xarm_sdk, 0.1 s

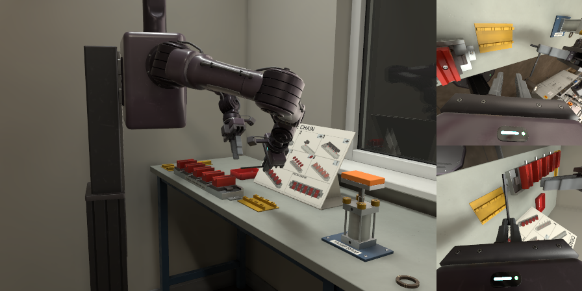R 422 -2 157, 1 71 -71, 1 71 71, 4. L 356 110 181, -1 -57 -82, 13 -81 57, 26. Base. Camera -91 -1288 471, 25 95 -17, 97 -26 0
right.set_servo_cartesian([421.6, -2.1, 156.9, 134.9, -0.2, 179.1])
right.set_gripper_position(33)
left.set_servo_cartesian([356.0, 110.3, 181.1, 145.4, 4.8, 5.7])
left.set_gripper_position(198)
base.move(0.0, 0.0, 0.0)

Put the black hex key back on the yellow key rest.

right.set_servo_cartesian([421.4, -2.4, 157.0, 135.0, -0.1, 179.2])
right.set_gripper_position(3)
left.set_servo_cartesian([367.6, 69.1, 188.7, 139.3, 2.4, 1.8])
base.move(0.0, 0.1, 0.0)
